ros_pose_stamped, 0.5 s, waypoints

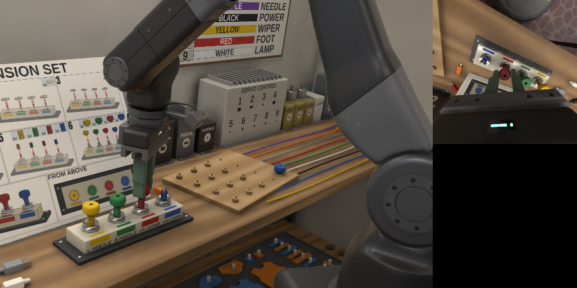R 396 299 84, 0 0 -100, -88 47 0, 26. Base. Camera -448 431 492, 90 -28 -34, -25 -96 11
pose: {position: {x: 0.3964, y: 0.2989, z: 0.0842}, orientation: {x: 0.514, y: -0.858, z: 0.000, w: 0.003}}
gripper: {position: 0.0257}
base: {forward: 0.0000, left: 0.0000, turn_left: 0.000}

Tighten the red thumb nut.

pose: {position: {x: 0.3961, y: 0.2991, z: 0.0836}, orientation: {x: 0.512, y: -0.859, z: 0.000, w: 0.003}}
gripper: {position: 0.0404}
base: {forward: 0.0002, left: -0.0001, turn_left: 0.000}
